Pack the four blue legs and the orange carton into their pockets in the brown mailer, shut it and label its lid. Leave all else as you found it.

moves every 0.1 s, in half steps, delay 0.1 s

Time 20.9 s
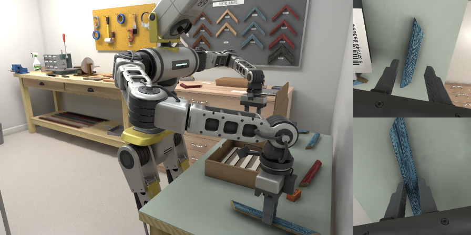C517 R553603372501600499558500581021e481538383 L590598534500600500423500564044e572526601

R438458540498466497500
R424468555497456495500
R420476564495450496500
R425480571493444497500
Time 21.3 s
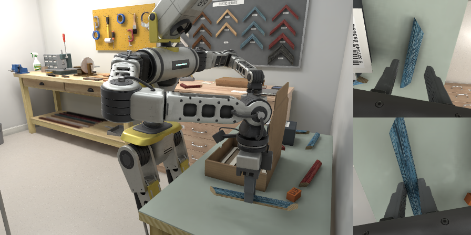C517 R541595380504600497538501592021e467534380 L590598534500600500423500564044e572526601

R441480577492440498500
R464480585492436498500
R499480590489436498500e518490498
R531480591489436498500
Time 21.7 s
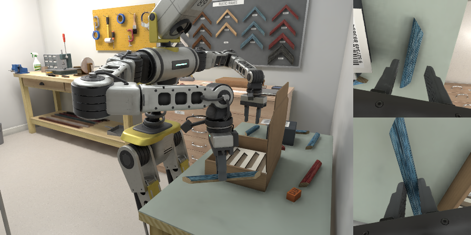C517 R529590400509599493488508599021e457532380 L590598534500600500423500564044e572526601

R556480588488440501500
R568484582488448501500
R578486575490452500500
R582488570490456500500e608494530
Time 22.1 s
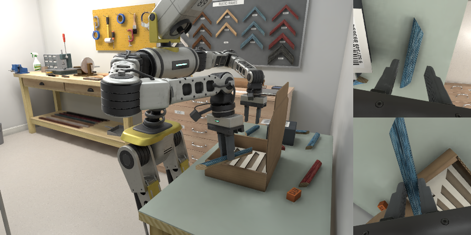C517 R539586417513599489452516586021e474532381 L590598534500600500423500564044e572526601

R585490568490458500500e603486536
R584494566490458500500
R580502559490462500500
R572512552492468498500
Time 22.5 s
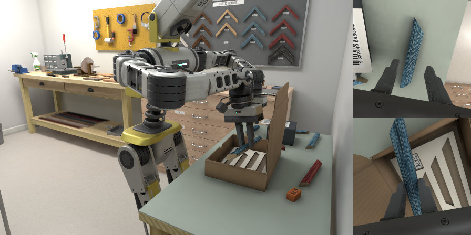C517 R560584434517598486424522561021e502530392 L590598534500600500423500564044e572526601

R553522534494478499500
R530528516497488499500
R514520503
hold
